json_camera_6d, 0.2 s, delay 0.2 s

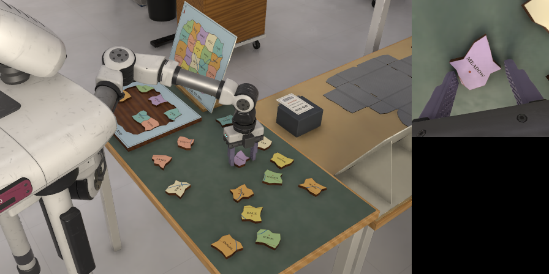R 112 66 1452, 1 78 62, 93 -23 28, 61. Base. Camera 973, -1 -78 -62
{"arm": {"position": [0.112, 0.066, 1.452], "rotation": [-0.359, -0.577, 0.733, 0.933, -0.229, 0.276], "gripper": 0.061}, "base": [0.000, 0.000, 0.000]}

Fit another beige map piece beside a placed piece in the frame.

{"arm": {"position": [0.112, 0.066, 1.453], "rotation": [-0.367, -0.575, 0.731, 0.930, -0.234, 0.283], "gripper": 0.043}, "base": [0.000, 0.000, 0.000]}
